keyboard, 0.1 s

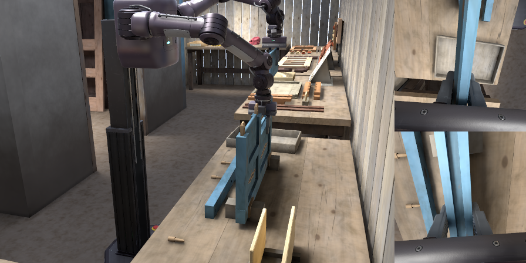R 258 482 1521, 0 100 0, 95 0 -31, 32. L 359 243 1833, 0 100 0, -95 0 31, 18. Base. Camera 692, -1 30 95, 100 3 0

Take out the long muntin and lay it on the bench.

R> r12 x32 L> x18
